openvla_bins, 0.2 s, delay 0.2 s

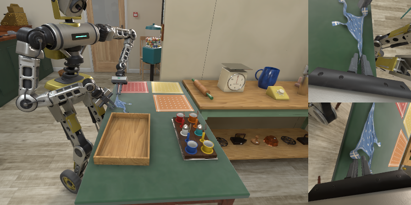R -256 25 1046, 46 57 68, 62 -75 21, 12. L -263 -71 1233, -6 97 -22, -100 -4 8, 12. Base. Camera 543, 4 -89 -46

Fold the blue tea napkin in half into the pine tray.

126 124 124 128 128 128 48 128 122 129 128 128 128 44 128 128 128
